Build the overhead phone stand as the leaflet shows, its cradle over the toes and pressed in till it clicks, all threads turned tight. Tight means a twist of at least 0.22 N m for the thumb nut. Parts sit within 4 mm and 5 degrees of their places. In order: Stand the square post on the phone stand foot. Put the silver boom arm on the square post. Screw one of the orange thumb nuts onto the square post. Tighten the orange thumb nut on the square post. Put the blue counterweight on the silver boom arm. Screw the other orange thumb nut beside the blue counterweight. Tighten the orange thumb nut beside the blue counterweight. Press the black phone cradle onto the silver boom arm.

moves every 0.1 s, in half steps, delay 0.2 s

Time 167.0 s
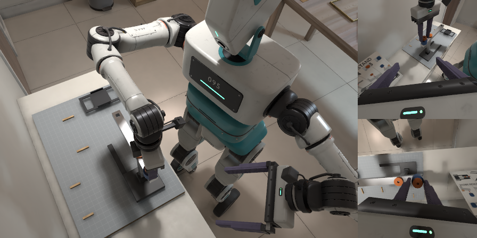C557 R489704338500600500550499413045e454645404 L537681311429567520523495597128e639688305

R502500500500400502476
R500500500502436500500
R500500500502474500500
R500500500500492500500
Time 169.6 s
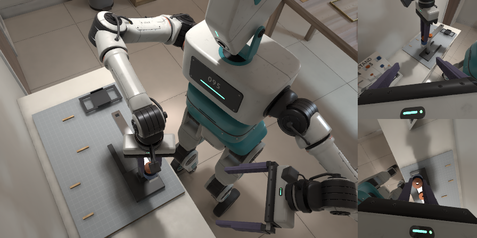C557 R489704338499600500401499514032e459633407 L537681311429567520523495597128e638688305

R502502500498606498500
R502502500499606496500e515474507
R500502500499606496500
R500502498498608498500
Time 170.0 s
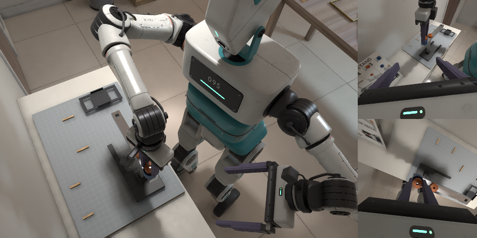C557 R489704338499600501450499586032e462628407 L537681311429567520523495597128e638688305

R500502498498600500500
R502502500498564500500
hold
hold
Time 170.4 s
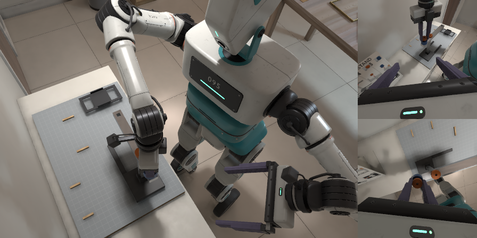C557 R489704338499600500503500600032e466623408 L537681311429567520523495597128e638688305

R500502498
R500502498500502498518
hold
hold
hold
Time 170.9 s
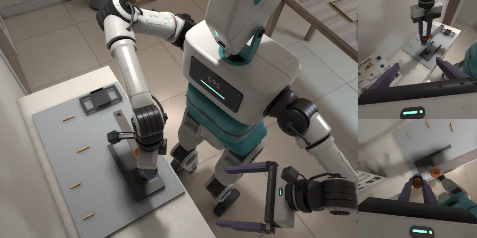C557 R489704338499600500505500600032e466623408 L537681311429567520523495597128e638688305

hold
hold
hold
hold
hold
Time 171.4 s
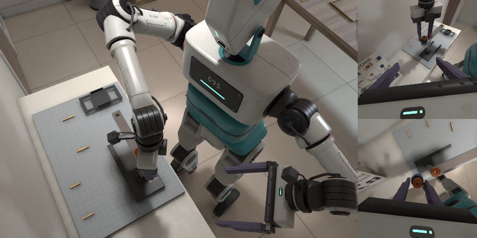C557 R489704338500600500505500600050e466623408 L537681311429567520523495597128e639688305

hold
R500484500
R500466500
R500438500
R500418500
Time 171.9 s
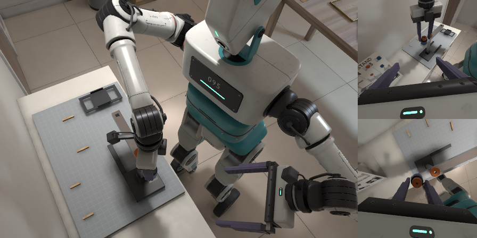C557 R489702338500600500505500600050e466622409 L537681311429567520523495597128e638688305

R500414500
R502424500500500500500
R500444500
R500466500
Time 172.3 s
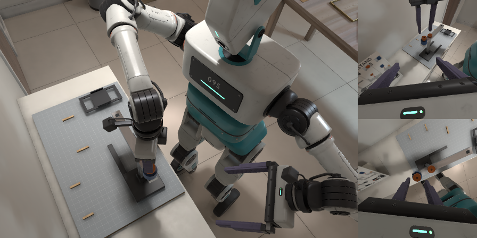C557 R489683338500600500505500600050e469618411 L537681311429567520523495597128e638688305

R500486500
hold
hold
hold
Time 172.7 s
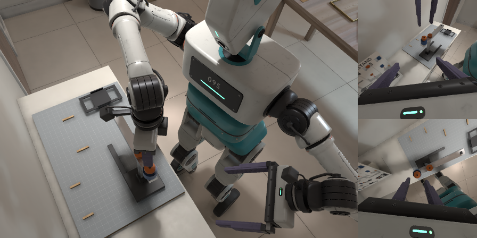C557 R489679338500600500505500600050e471617411 L537681311429567520523495597128e638688305

B496500493
B489500479
R499498504 B482501464
L499498504 B475501452
B470501441
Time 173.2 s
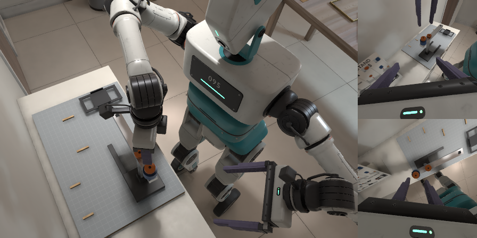C557 R487679345500600500511500599050e474617419 L534681315430567524528495596128e635688304

R500500502 B466502433
B464503429
B463503428
L500500500 B464502430
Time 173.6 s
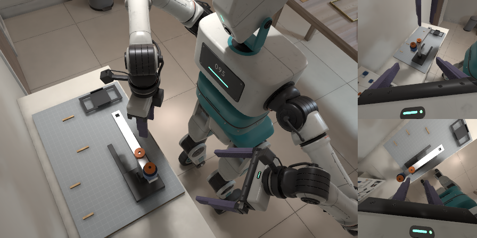C557 R485679367500600500528500596050e486617445 L526681329435567536544495590128e623687300

B467502435
L500500500 B472501444
B477501455
B483501467
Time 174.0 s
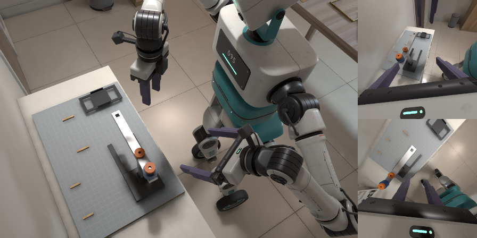C557 R489678393500600500547500588050e505617469 L521681348444567548561495579128e610687300

R500500498 L500500498 B491501481
R501500496
R499502496 L499502496
hold
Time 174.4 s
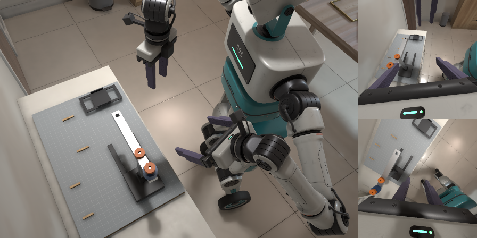C557 R492678403500600500554500584050e512617475 L520681356448567553568495573128e605688300

R500500500
hold
hold
hold
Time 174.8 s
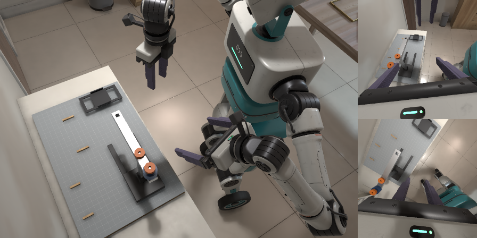C557 R491678402500600500554500584050e512617475 L520681355448567553568495573128e605688300

R494508511500500500540
R485518524500498502540
R472534542497490506540
R461546556494482509540
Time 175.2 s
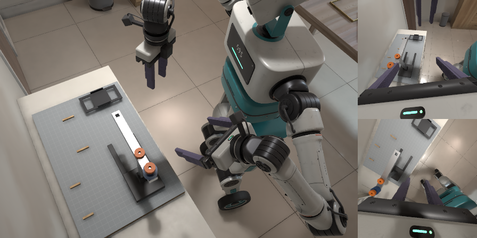C557 R490680405499600500554500584050e511617477 L520681355448567553568495573128e605688300

R456552561494474513540
R456550559493470517535
R457548555493468517500
R458548553495468517500
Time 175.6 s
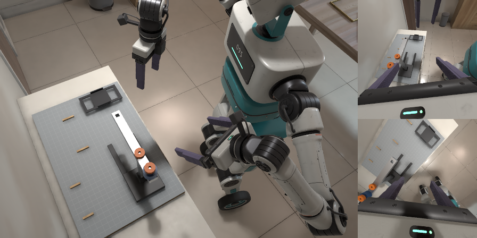C557 R480692419489599493534510593094e506620494 L520681355448567553568495573128e605688300

R456550553496470520500
R456550553498470522500
R458552553498470520500
R456552551498470520500e502530564
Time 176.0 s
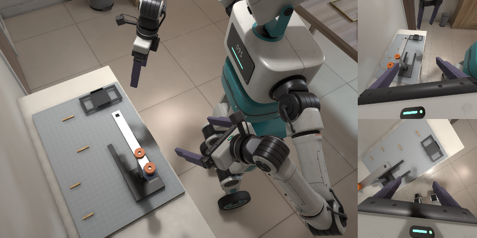C557 R471702429478597487512516598108e504626510 L520681355448567553568495573128e605688300

R454552550500470522500e505530560
R454552548500470522500e506534556
R455554547502472523500
R453554544502472523500
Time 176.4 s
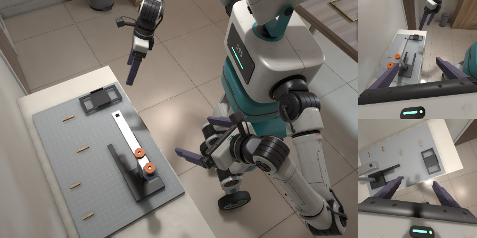C557 R460715441465591479483516597108e505633523 L520681355448567553568495573128e605688300

R454556542504472523500e503562551
R452556540503472525500e503576551
R451560536503474525500e504572543
R449562531505476525500e503560529
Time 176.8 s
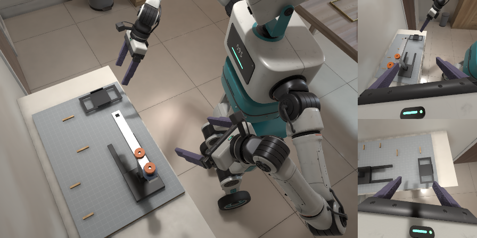C557 R451726449456586473463510592108e506646534 L520681355448567553568495573128e605688300

R451562521504480521500e499556518
R455558512503488515500e491550502
R467542502501494508500
R480526496
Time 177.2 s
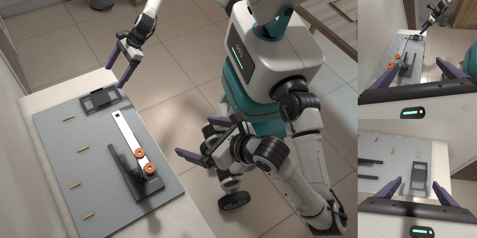C557 R440740454448580469449501586108e505658538 L520681355448567553568495573128e605688300

R491510496
hold
hold
hold
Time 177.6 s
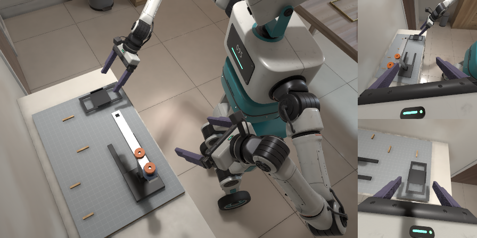C557 R438743453447579468448500585108e504660537 L520681355448567553568495573128e605688300

R494508497
R487520494
R476536485
R467550480
R463554479
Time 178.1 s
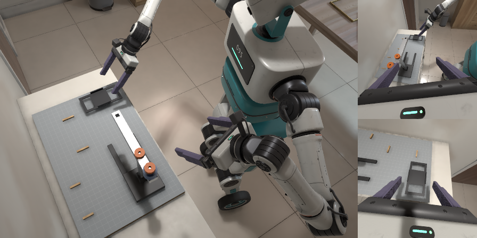C557 R434749451448579468448500585108e502662534 L520681355448567553568495573128e605688300

R465550479502502500500e475526459
R472540485e480518464
R480530488e486514475
R487522494e493512484
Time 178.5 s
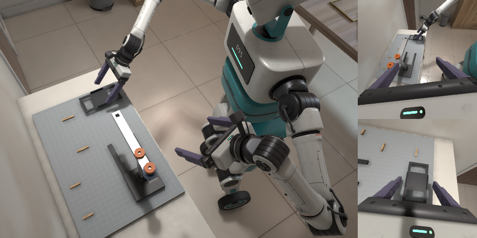C557 R428758447447579469449500586108e496668525 L520681355448567553568495573128e605688300

R489514494e494508487
R494508497
hold
hold
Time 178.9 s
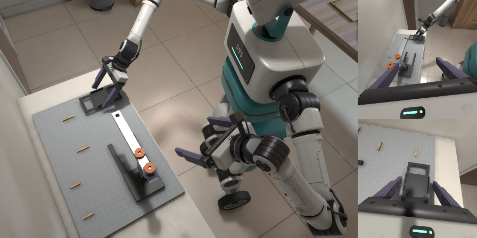C557 R425762446447579469449500586108e495670522 L520681355448567553568495573128e605688300

R500500500500500500467
hold
hold
hold
hold
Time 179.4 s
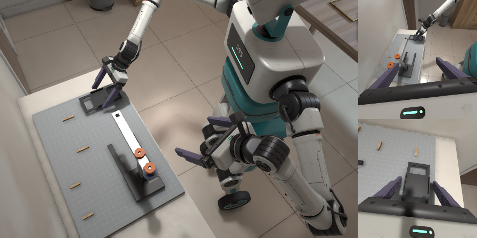C557 R425762446447579469449500586090e495670522 L520681355448567553568495573128e605688300

hold
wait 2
R500486500
R500468500
R499442492
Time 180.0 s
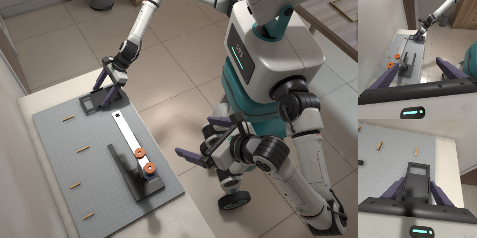C557 R425761446447579469449500586087e495669522 L520681355448567553568495573128e605688300

R499420482e504456503
R500412465e498452487
R501414449e495452475
R502418435e491458462
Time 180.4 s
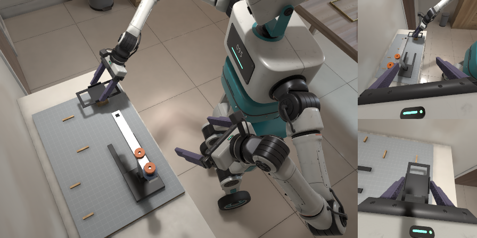C557 R425745442447579469449500586087e495661522 L520681355448567553568495573128e605688300

R501422429e490460453
R502428425e490464445
R502430421
R505432418
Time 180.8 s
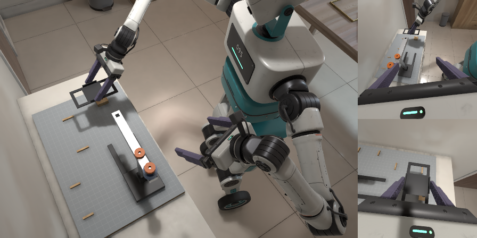C557 R426726425447579469449500586087e493652512 L520681355448567553568495573128e605688300

R507436416
R509438416
R512440415
R516442413e506474424
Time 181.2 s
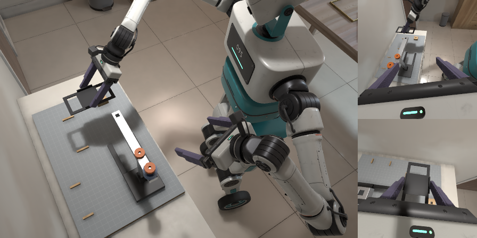C557 R428714409448579469449500586087e492647497 L520681355448567553568495573128e605688300

R522444413e512474425
R532448416
R543454424
R552470449
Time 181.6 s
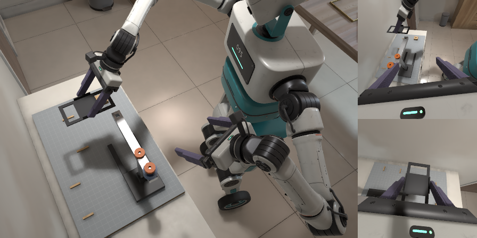C557 R433702390448579469449500586087e494642481 L520681355448567553568495573128e605688300

R558486474
R545498496
R529504507
R513504506
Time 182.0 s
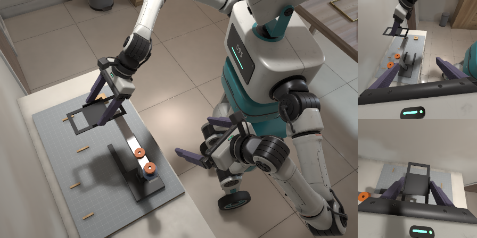C557 R445698383447579469449499586087e497638477 L520681355448567553568495573128e605688300

hold
hold
hold
hold
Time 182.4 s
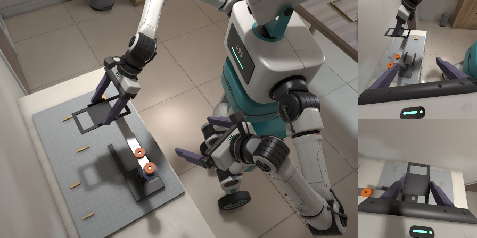C557 R446698384447579469449500586087e497637478 L520681355448567553568495573128e605688300

R513500506
R528502513
R543504520
R549510523
R537522517
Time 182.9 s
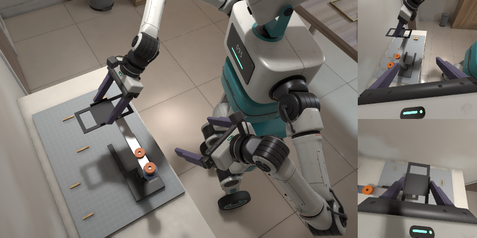C557 R450699386447579469449500586087e497635481 L520681355448567553568495573128e605688300

R521532510e499500506
R507530503e498502500
R502524500
R500520498
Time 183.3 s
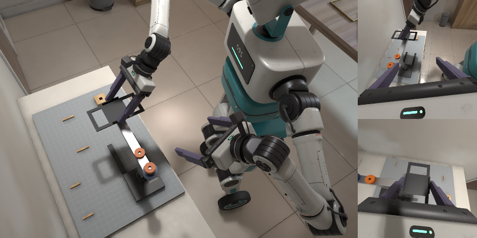C557 R457704389447579469449500586087e497635483 L520681355448567553568495573128e605688300

R500518500
R500510500
hold
hold
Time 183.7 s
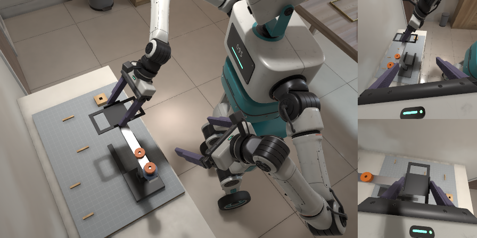C557 R456708389447579469449499586087e496636483 L520681355448567553568495573128e605688300

R497508504496500497500
R497514507493500497500
R496524509493500495500
R497528507495500495500
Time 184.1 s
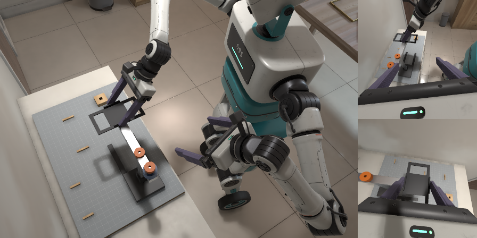C557 R456709390448579468449501586087e496637485 L520681355448567553568495573128e605688300

R498530502
R500534500498500498500
hold
hold
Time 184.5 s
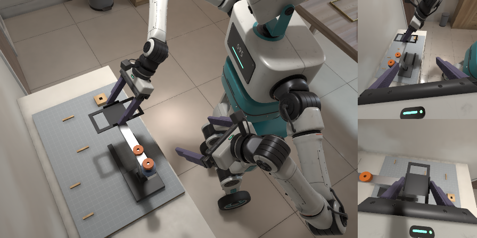C557 R455710391448578465449504586087e495639487 L520681355448567553568495573128e605688300

hold
R503522496
R503514496
R503504493503498496500
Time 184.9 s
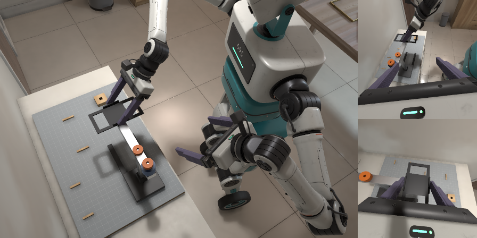C557 R455710391447578465449504586087e495639487 L520681355448567553568495573128e605688300

R506492489505498497500
R508486487506500499500
R508484489
R505488495500498498500
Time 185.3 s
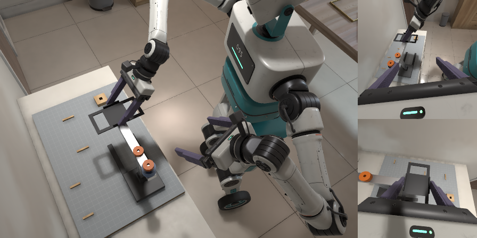C557 R456708389447579469449499586087e496637483 L520681355448567553568495573128e605688300

R503492496498498498500
hold
hold
R500500502
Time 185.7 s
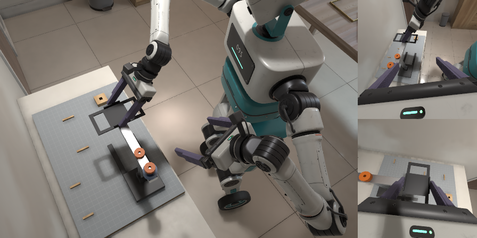C557 R457708389446579470449498586087e497636482 L520681355448567553568495573128e605688300

R499504504494498497500
R499506506
R499506504494500497521
hold
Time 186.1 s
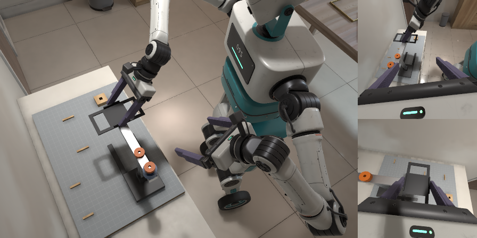C557 R456709389447579469449500586087e496637483 L520681355448567553568495573128e605688300

hold
hold
hold
R500502502
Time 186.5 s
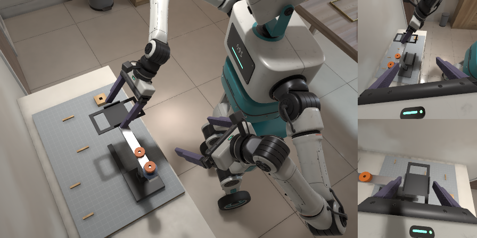C557 R456709389448579467449501586108e496638484 L520681355448567553568495573128e605688300

hold
R500502500
hold
hold
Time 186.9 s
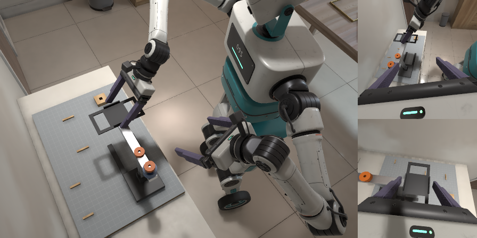C557 R456709390448579467449502586108e496638485 L520681355448567553568495573128e605688300

hold
R507490503
R515478509e508480510
R522464514e513472517
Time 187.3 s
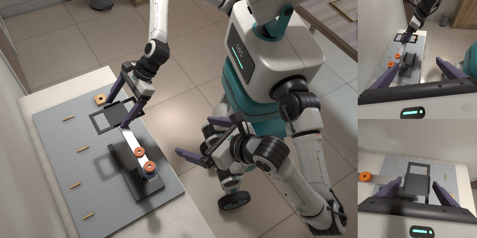C557 R457708390448579467449502586108e496637485 L520681355448567553568495573128e605688300

R525454517e514470521
R529440518
R531428518
R529430518
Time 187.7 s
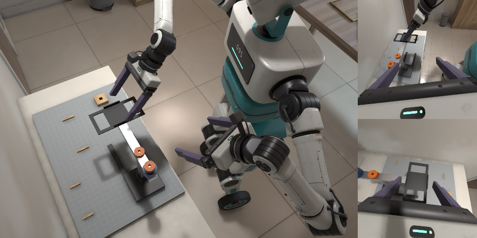C557 R462698393448579467449502586108e499631489 L520681355448567553568495573128e605688300

R525440517
R516458511
R509474506
hold
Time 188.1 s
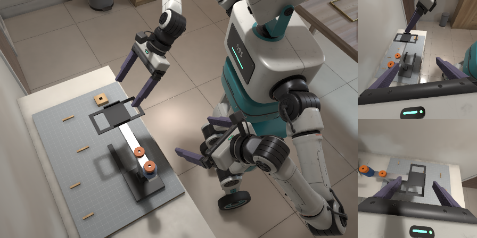C557 R467685397448579467449502586108e502625494 L520681355448567553568495573128e605688300

R500498500
hold
hold
hold
